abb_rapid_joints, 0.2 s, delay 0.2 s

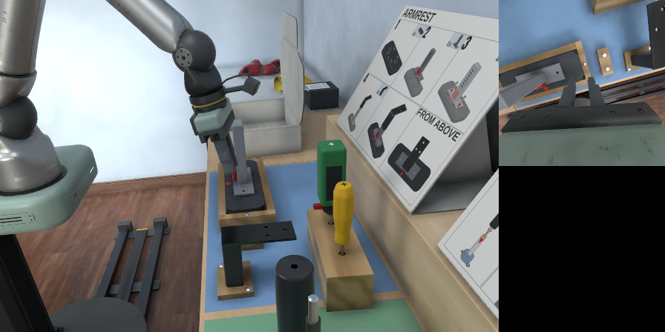R joints 11 22 -11 110 9 37 -15, 524 -171 147, 19 -5 -98, -21 -98 1, 22. Torso joints 429. Camera 534 -879 485, 4 90 -44, 99 -8 -7
MoveAbsJ [10.8,22.2,-11.0,110.1,8.7,37.0,-15.1], vmax, fine, tool0;
g_MoveTo 21.6;
Set_torso [429.5];

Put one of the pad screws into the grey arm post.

MoveAbsJ [21.8,28.3,-6.7,114.4,16.9,20.2,-23.9], vmax, fine, tool0;
